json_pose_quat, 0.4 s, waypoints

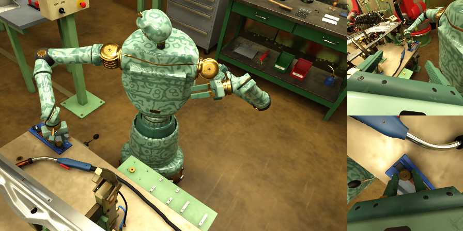R 405 -459 725, 1 -2 -100, 51 -86 2, 35. L 363 166 1130, 10 -95 -29, -91 3 -41, 110. Base. Camera 1219 66 1824, -71 3 -70, -7 99 11
{"right": {"position": [0.405, -0.459, 0.725], "rotation": [0.009, 0.965, 0.262, 0.002], "gripper": 0.035}, "left": {"position": [0.363, 0.166, 1.130], "rotation": [0.293, 0.465, -0.655, 0.518], "gripper": 0.110}, "base": [0.000, 0.000, 0.000]}

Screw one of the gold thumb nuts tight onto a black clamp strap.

{"right": {"position": [0.404, -0.459, 0.724], "rotation": [0.006, 0.772, 0.635, -0.003]}, "left": {"position": [0.363, 0.166, 1.129]}}
